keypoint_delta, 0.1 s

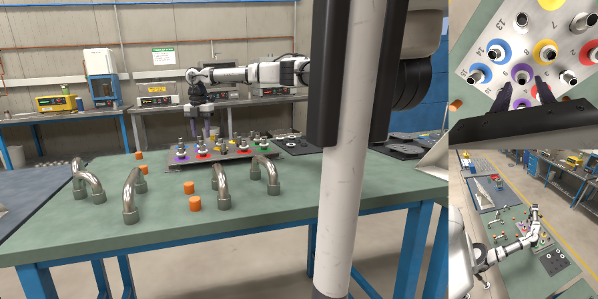R -106 215 954, 0 100 1, 93 1 -37, 48. Base. Camera 313, -2 29 96, 100 6 0

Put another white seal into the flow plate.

R532498514501500500501500500 B500500500
